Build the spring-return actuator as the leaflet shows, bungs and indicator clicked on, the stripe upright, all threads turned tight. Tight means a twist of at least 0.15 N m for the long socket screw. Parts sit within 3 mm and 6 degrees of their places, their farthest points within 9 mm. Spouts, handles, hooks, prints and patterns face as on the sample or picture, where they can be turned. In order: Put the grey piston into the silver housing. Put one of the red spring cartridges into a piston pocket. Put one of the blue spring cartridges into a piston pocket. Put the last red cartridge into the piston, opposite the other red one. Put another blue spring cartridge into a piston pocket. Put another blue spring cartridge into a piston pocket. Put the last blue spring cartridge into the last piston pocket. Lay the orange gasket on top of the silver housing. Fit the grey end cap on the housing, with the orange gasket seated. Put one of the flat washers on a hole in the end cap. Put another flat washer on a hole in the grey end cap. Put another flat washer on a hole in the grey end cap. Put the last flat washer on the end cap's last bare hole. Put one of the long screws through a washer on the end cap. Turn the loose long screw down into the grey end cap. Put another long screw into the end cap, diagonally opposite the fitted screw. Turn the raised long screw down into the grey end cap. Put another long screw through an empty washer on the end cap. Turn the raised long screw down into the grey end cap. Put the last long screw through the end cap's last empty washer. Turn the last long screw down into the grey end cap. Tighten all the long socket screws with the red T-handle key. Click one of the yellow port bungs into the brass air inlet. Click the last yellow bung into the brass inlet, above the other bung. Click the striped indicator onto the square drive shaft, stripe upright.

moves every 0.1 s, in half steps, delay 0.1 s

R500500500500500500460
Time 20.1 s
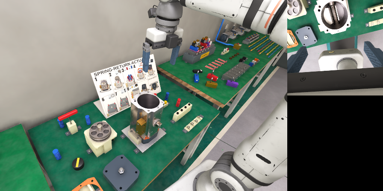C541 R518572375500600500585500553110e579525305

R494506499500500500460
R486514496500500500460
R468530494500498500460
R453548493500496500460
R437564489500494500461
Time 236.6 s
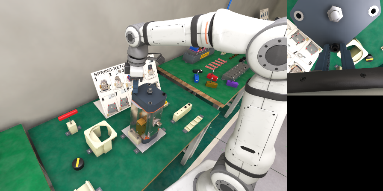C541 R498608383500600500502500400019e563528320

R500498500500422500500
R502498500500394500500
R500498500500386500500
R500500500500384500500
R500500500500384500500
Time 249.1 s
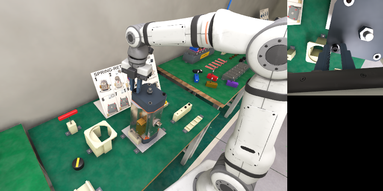C541 R498608384499600500588500452019e563528320

R500500500500386500500
R500500500500384500500
R500500500500384500500
R500498500500386500500
R500498500500386500500
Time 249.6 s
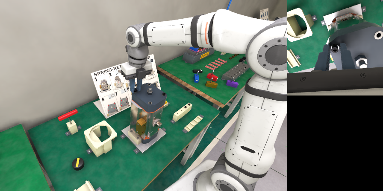C541 R498608384500600500582500558019e563528321

R500500500500384500500
R500500500500384500500
R500500500500384500500
R500500500500386500500
R500500500500386500500
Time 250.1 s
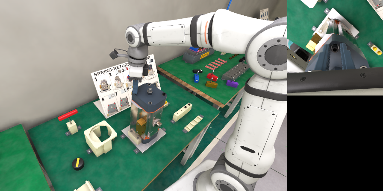C541 R498608384500600500495500600019e563528321

R500500500500384500500
R500498500500402502500
R500500498500444502500
R500500500500480500500
R500500500
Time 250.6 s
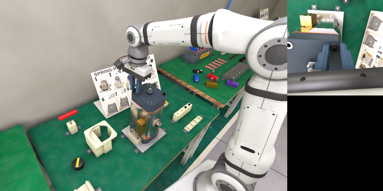C541 R498608384499600500422500563019e563528321

R500498500500500500488
hold
hold
R500500500
R500500500500518500500
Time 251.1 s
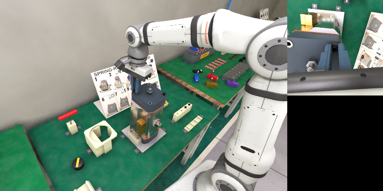C541 R498608383500600500421500561011e563528320

R500500500500558500500
R500500500500594500500
R500500500500612500500
R500500500500616500500
R500500500500616500500
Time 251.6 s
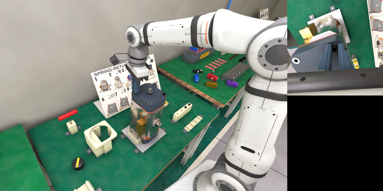C541 R498608383499600500465500594011e563528320

R500500500500614500500
R500500500500614500500
R500500500500616500500
R500500500500616500500
R500500500500614500500
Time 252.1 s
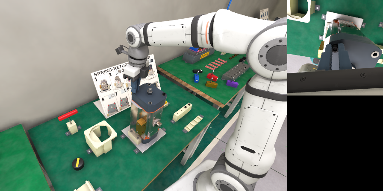C541 R498608383499600500552500585011e563528320

R500500500500614500500
R500500500500616500500
R500500500498616500500
R500500500498616500500
R500500500500614500500
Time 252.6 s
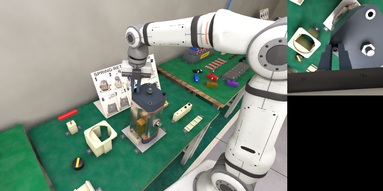C541 R498608383500600500600500491011e563528320

R500500500500614500500
R500500500500614500500
R500500500500616500500
R500500500500616500500
R500500500500598500500
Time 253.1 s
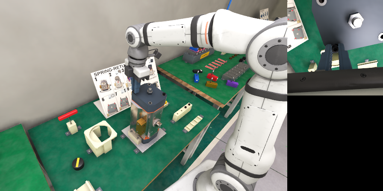C541 R498608383500600500546500411011e563528320

R500500500500556500500
R500500500500520500500
hold
hold
R500500500500500500510
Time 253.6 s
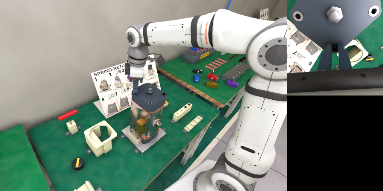C541 R498608383499600500501500400011e563528320

R500500500500500500507
hold
hold
R500500500500482500500
R500500500500442500500
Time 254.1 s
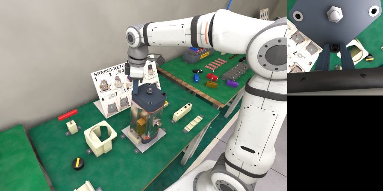C541 R498608383499600500502500400018e563528320

R500500500500406500500
R500500500500388500500
R500500500500384500500
R500500500500384500500
R500498500500386500500
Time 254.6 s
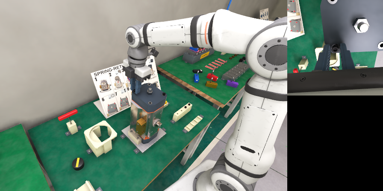C541 R498608384500600500577500436018e563528321

R500498500500386500500
R500500500500384500500
R500500500500384500500
R502500500500384500500
R502500500500386500500
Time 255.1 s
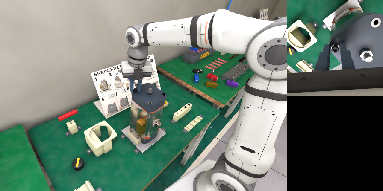C541 R498608384500600500595500531018e563528321

R500500500500386500500
R500500500500386500500
R500500500500384500500
R500500500500384500500
R500498500500384500500
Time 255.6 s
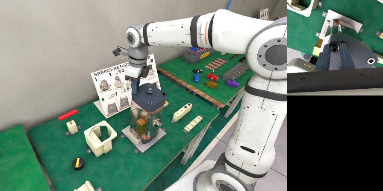C541 R498608384500600500525500597018e563528321

R500498500500386500500
R500500500500386500500
R500500500500386500500
R500500500500402500500
R500500498500442500500
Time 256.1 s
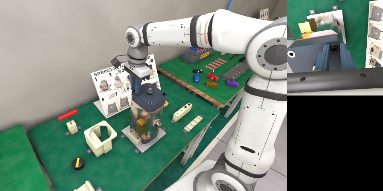C541 R498608384500600500432500573018e563528321

hold
R500500500
R500498500500500502489
hold
R500500500
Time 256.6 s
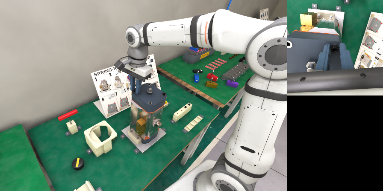C541 R498608383499600500421500561013e563528321

hold
R500500500500518498500
R500500500500558498500
R500500500500596500500
R500500500500612500500
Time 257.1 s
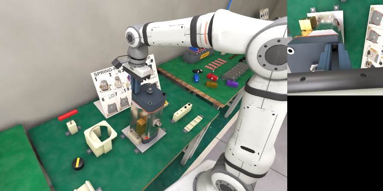C541 R498608383500600500439500579012e563528321

R500500500500614500500
R500500500500614500500
R500500500500616500500
R500500500500616500500
R500500500500616500500
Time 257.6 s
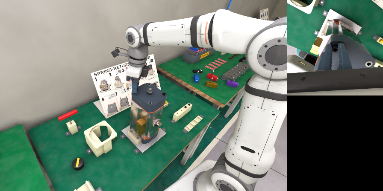C541 R498608383500600500534500594012e563528321

R500500500500614500500
R500500500500614500500
R500500500500614500500
R500500500500616500500
R500500500500616500500
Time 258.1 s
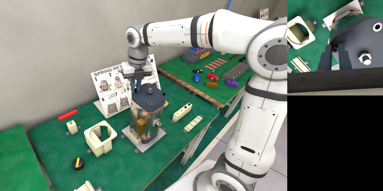C541 R498608384499600500598500521012e563528320

R500500500500616500500
R500500500500614500500
R500500500500614500500
R500500500500616500500
R500500500500616500500
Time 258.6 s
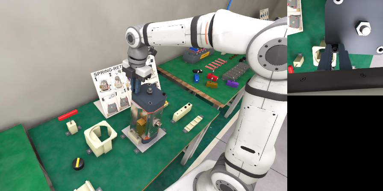C541 R498608383500600500570501429012e563528320

R500500500500614500500
R500500500500598500500
R500500500500558500500
hold
hold
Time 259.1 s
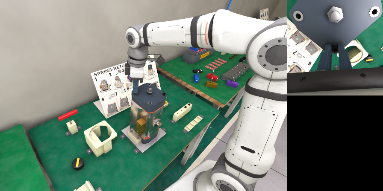C541 R498608383500600500502500400012e563528320

R500500500500500500510
R500500500500500500507
hold
hold
R500500500500496500500
R500500500500464500500
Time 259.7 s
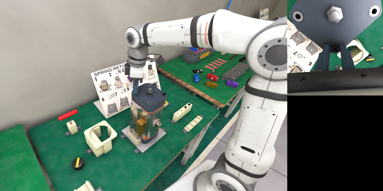C541 R498608383500600500501500400019e563528320

R500500500500420500500
R500500500500392500500
R500500500500386500500
R500500500500386500500
R500500500500386500500
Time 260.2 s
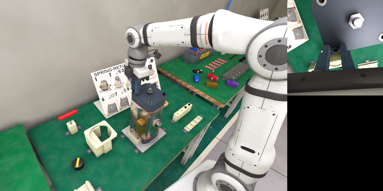C541 R498609384500600501562501422019e563528320

R500498500500384500500
R500498500500384500500
R500500500500384500500
R500500500500386500500
R502500500500386500500
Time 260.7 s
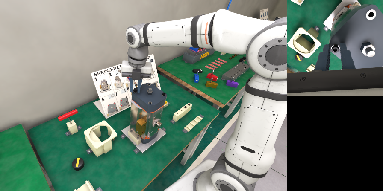C541 R498608384499600500599501511019e563528320

R502500500500384500500
R500500498500384500500
R500500500500384498500
R500500500500386500500
R500500500500386500500
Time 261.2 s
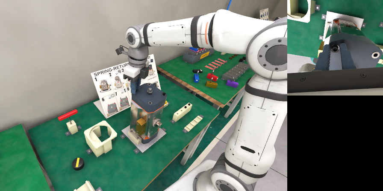C541 R498609383499600500552500585019e563528321

R500498500500384500500
R500498500502384500500
R500500500500384500500
R500500500500388500500
R500500500500422500500
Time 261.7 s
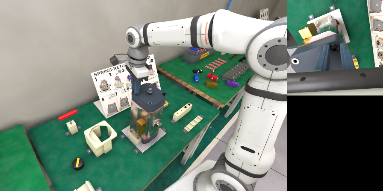C541 R498608384500600500447500585019e563528321

R500500500500464500500
hold
R500500500500500500489
hold
hold
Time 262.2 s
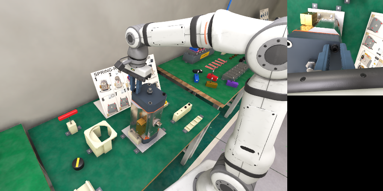C541 R498609384500600500421500561019e563528321

hold
R500500500500504500500
R500500500500536500500
R500500500500578500500
R500500500500606500500
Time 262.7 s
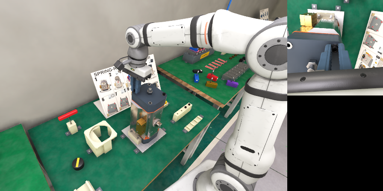C541 R498609384500600500422500563012e563528321

R500500500500614500500
R500500500500616500500
R500500500500616500500
R500500500500616500500
R500500500500614500500
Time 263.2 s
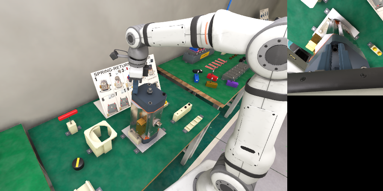C541 R498609383500600500514500599012e563528321

R500500500500614500500
R500500500500614500500
R500500500500616500500
R500500500500616500500
R500500500500616500500
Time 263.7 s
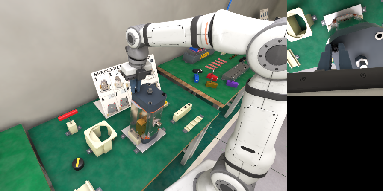C541 R498609383499600500591500541012e563528320

R500500500500614500500
R500500500500616500500
R500500500500616500500
R500500500500616500500
R500500500500616500500
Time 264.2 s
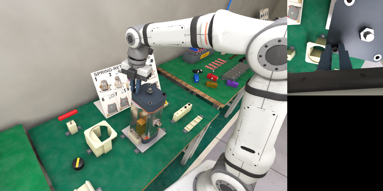C541 R498609383500600500583501445012e563528320

R502500500500616500500
R502500500500612500500
R502500500500580500500
R500500500500538500500
hold
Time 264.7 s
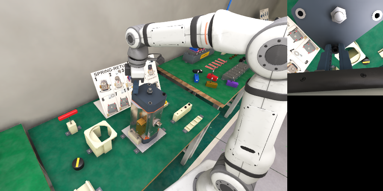C541 R498609383500600500506500400012e563528321

hold
R500500500500542500500
R500500500500578500500
R500500500500564500500
R500500500500526500490
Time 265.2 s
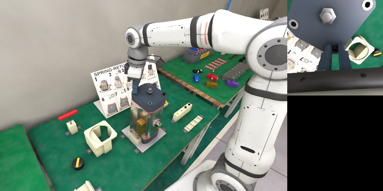C541 R498609383500600500476500403012e563528321

hold
hold
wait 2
R500500500500502500510
R500500500500502500508
hold
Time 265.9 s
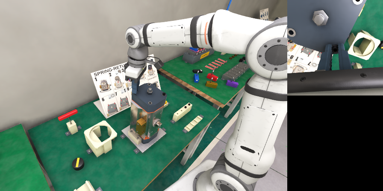C541 R498609383500600500465500406015e563528321

hold
R500500500500476500500
R500500500500434500500
R500500500500402500500
R500498500500392500500
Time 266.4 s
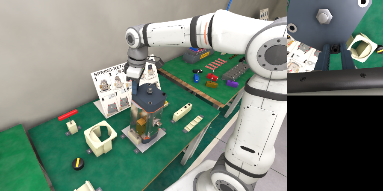C541 R498609383500600500483500401019e563528321

R500498500500390502500
R500500500500390502500
R500500500500390500500
R500500500500390500500
R500500500500390500500
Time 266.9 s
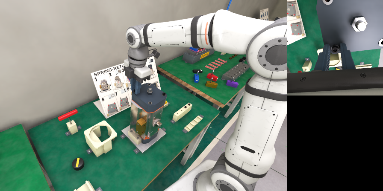C541 R498609383499600500571501430019e563528321

R500500500500390500500
R500500500500388500500
R500500500500388500500
R500500500500390500500
R500498500500390500500
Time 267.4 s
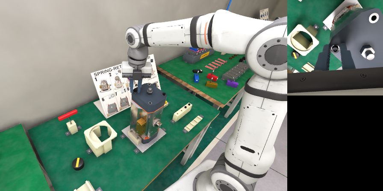C541 R498609384499600500600501510019e563528321

R500498500500390500500
R500500500500390500500
R500500500502390500500
R500500500500388500500
R502500500500412500500
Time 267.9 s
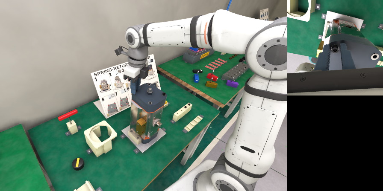C541 R498609384500600500540500592019e563528321

R500500500500454500500
hold
hold
R500500500500500500488
hold
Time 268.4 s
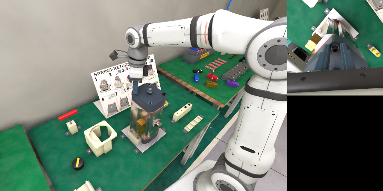C541 R498609384500600500501500600019e563528321

hold
hold
hold
hold
R502500500500524500500
R502500500500564500500
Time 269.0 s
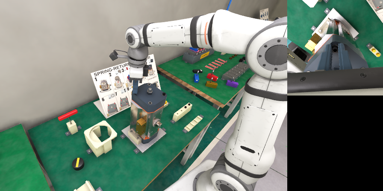C541 R498609383500600500502500600012e563528321

R500500500500574500500
R500500500500544500500
R500500500500514500500
hold
hold
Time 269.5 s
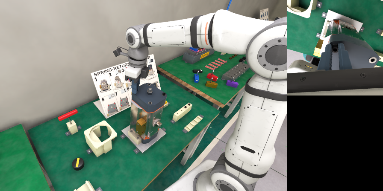C541 R498609383500600500539500592012e563528320

R500500500500528500500
R500500500500554500500
R500500500500546500500
hold
hold
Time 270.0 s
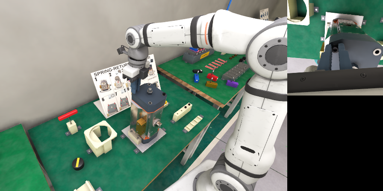C541 R498609383499600500561500579012e563528320

hold
R500500500500526500500
R500500500500546500500
R500500500500540500500
hold
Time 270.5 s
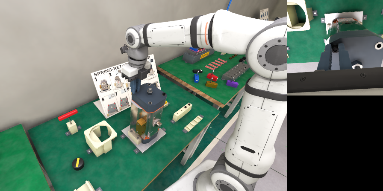C541 R498609384499600500575500566012e563528320

hold
hold
R502500500500524500500
R502500500500546500500
R500500500500538500500
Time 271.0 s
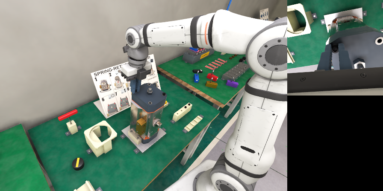C541 R498609383499600500583500555012e563528320

R500500500500516500500
hold
hold
R500500500500526500500
R500500500500546500500
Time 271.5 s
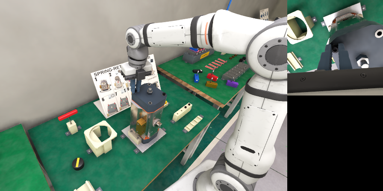C541 R498609383499600500590500544012e563528320

R500500500500538500500
R500500500500516500500
hold
hold
R500500500500500500510
R500500500500500500508
